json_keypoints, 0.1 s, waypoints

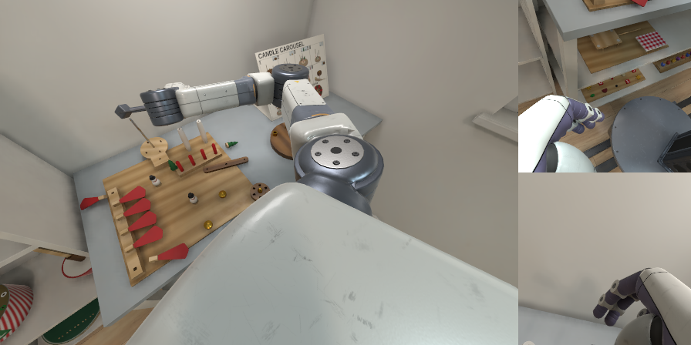R 584 -361 980, 30 -34 -89, 62 -64 45, 28, tips 15 25 124, 24 68 125, 6 68 125, -10 40 66, -22 39 59. L 151 333 824, -57 -36 -74, -79 49 37, 96, tips 15 12 123, 21 -106 124, 4 -106 125, -13 -107 122, -28 -104 102. Base. Head -58 55. Camera 88 -61 1339, 30 -49 -82, -85 -53 0
{"right": {"points": [548.5, -320.3, 1086.7, 569.1, -345.8, 968.8, 598.7, -376.6, 990.4], "thumb": [14.8, 25.2, 124.4], "index": [23.8, 68.0, 125.2], "middle": [6.0, 67.9, 125.0], "ring": [-9.8, 40.5, 65.9], "little": [-21.6, 39.5, 59.4]}, "left": {"points": [219.9, 376.2, 912.5, 105.6, 361.0, 845.6, 197.1, 304.0, 802.8], "thumb": [15.1, 12.0, 123.1], "index": [21.1, -105.7, 124.2], "middle": [4.0, -106.2, 125.3], "ring": [-12.5, -106.9, 121.5], "little": [-28.1, -104.4, 102.2]}, "base": [0.0, 0.0, 0.000], "head": [-1.013, 0.958]}

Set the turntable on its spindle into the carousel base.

{"right": {"points": [596.5, -281.7, 1092.8, 620.6, -304.3, 975.0, 653.3, -331.9, 996.7], "thumb": [14.8, 25.1, 124.6], "index": [23.8, 68.1, 125.2], "middle": [6.0, 68.5, 125.5], "ring": [-9.8, 40.5, 66.0], "little": [-21.5, 39.7, 59.2]}, "left": {"points": [219.5, 376.8, 912.4, 105.4, 361.1, 845.3, 197.2, 304.1, 802.9]}, "base": [-0.3, -0.5, 0.000], "head": [-1.011, 0.958]}
